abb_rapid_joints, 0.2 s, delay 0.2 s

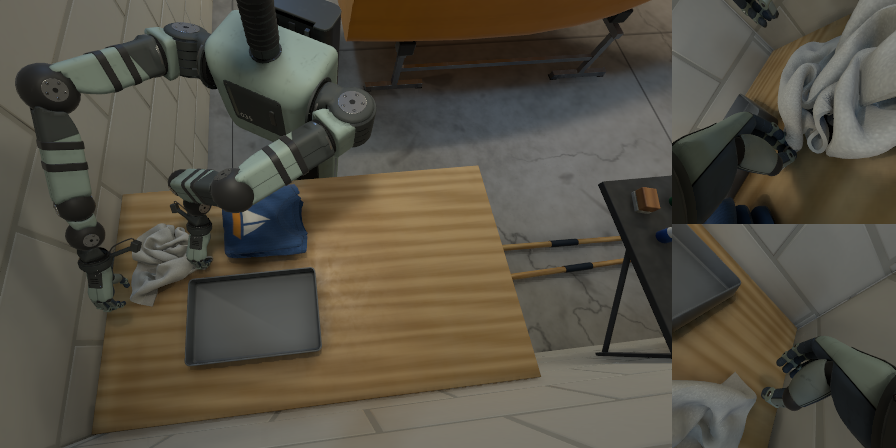R joints 115 17 25 82 8 -1 -38, 635 -154 113, 3 1 -100, 93 38 4, 33, tips 13 17 105, 17 62 105, 3 63 105, -10 63 102. L joints 91 -24 54 78 76 28 35, 457 -72 14, 6 1 -100, -96 -29 -6, 0, tips 12 -37 102, 18 -49 105, 3 -50 104, -11 -47 102. Torso joints 759. Base. Camera 520 371 982, -33 -13 -94, -44 90 3
T_ROB_R: MoveAbsJ [114.6,17.1,24.6,81.9,7.7,-0.5,-38.4], vmax, fine, tool0;
T_ROB_R: g_MoveTo 33.4;
T_ROB_R: Set_thumb [12.5,16.6,104.5];
T_ROB_R: Set_index [17.4,62.4,105.4];
T_ROB_R: Set_middle [3.3,62.7,105.1];
T_ROB_R: Set_ring [-10.3,62.9,102.2];
T_ROB_L: MoveAbsJ [90.6,-23.6,53.7,78.1,75.6,27.5,34.9], vmax, fine, tool0;
T_ROB_L: g_MoveTo 0.0;
T_ROB_L: Set_thumb [12.3,-37.4,102.0];
T_ROB_L: Set_index [17.9,-49.4,104.6];
T_ROB_L: Set_middle [3.1,-50.1,104.1];
T_ROB_L: Set_ring [-10.5,-46.8,102.3];
Set_torso [759.0];
Set_base [0.0,0.0,0.0];

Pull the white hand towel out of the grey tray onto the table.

T_ROB_R: MoveAbsJ [114.7,17.2,24.6,82.1,7.7,-0.4,-38.4], vmax, fine, tool0;
T_ROB_R: g_MoveTo 33.5;
T_ROB_R: Set_thumb [12.3,17.1,104.5];
T_ROB_R: Set_index [17.4,63.0,105.4];
T_ROB_R: Set_middle [3.3,63.4,105.2];
T_ROB_R: Set_ring [-10.4,63.4,102.2];
T_ROB_L: MoveAbsJ [94.8,-21.2,57.1,83.1,76.1,25.2,33.7], vmax, fine, tool0;
T_ROB_L: Set_thumb [14.2,-46.1,98.5];
T_ROB_L: Set_index [17.4,-41.3,101.5];
T_ROB_L: Set_middle [3.2,-48.4,103.5];
T_ROB_L: Set_ring [-10.5,-46.5,102.3];
Set_base [-0.1,0.1,0.0];
